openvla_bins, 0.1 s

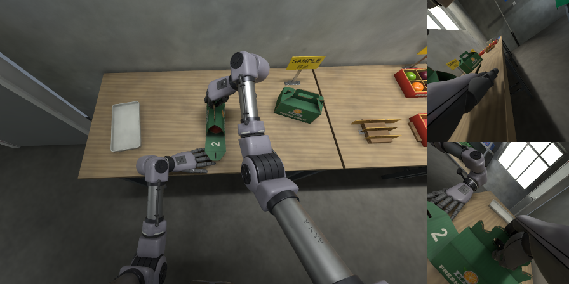R 10 -152 708, -10 27 96, -99 11 -13, 0, tips 14 43 123, 21 57 124, 5 55 123, -11 54 121, -30 54 109. L -88 119 777, 20 30 93, -93 34 9, 29, tips 55 -104 74, 30 -144 97, 5 -153 102, -20 -142 100, -44 -122 86. Base. Head 3 69. Camera 745, 0 -36 -93

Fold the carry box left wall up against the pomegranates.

129 129 131 128 128 128 0 127 130 126 128 128 128 128 130 130 128 128 128 128 128 128 128 125 126 128 128 127 78 128 128 128 128 128 128 128 128 128 128 127 127 128 128 128 128 128 128 128 128
